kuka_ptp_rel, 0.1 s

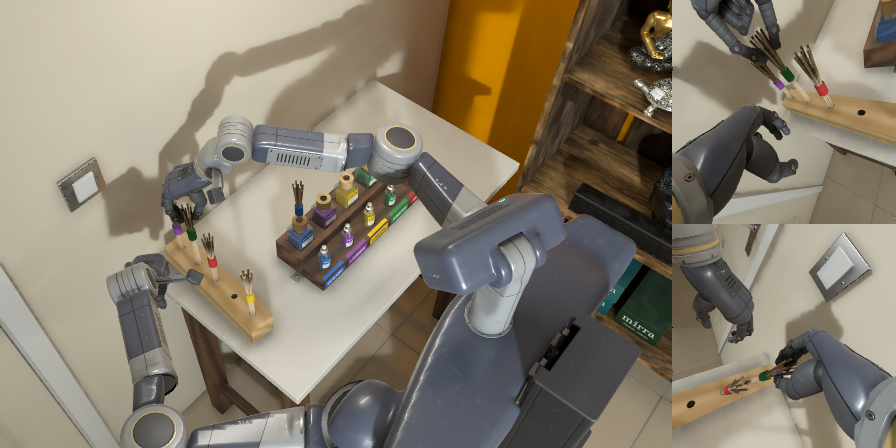R joints 3 97 -81 43 88 -63 0, 671 48 232, 0 0 -100, 77 64 0, 11, tips 15 34 123, 24 61 125, 5 60 124, -10 41 57, -22 41 52. L joints 41 96 -98 71 108 -48 -16, 626 178 144, 0 0 -100, -76 65 0, 40, tips 15 -19 124, 24 -74 125, 6 -75 125, -10 -40 66, -22 -39 59. Torso joints 532. Base. Camera -114 533 1382, 38 -46 -80, -76 -65 1

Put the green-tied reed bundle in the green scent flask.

R: PTP_REL {A1 -0.98, A2 2.25, A3 0.71, A4 -2.33, A5 1.04, A6 -2.15, A7 -1.09}
R: GRIP(0.0)
R: SET_ring({ring_x -0.9, ring_y 0.8, ring_z -0.6})
L: PTP_REL {A1 -0.01, A2 0.08, A3 0.05, A4 -0.02, A5 0.05, A6 -0.08, A7 0.01}
L: GRIP(40.1)
SET_torso({t1 -0.8})
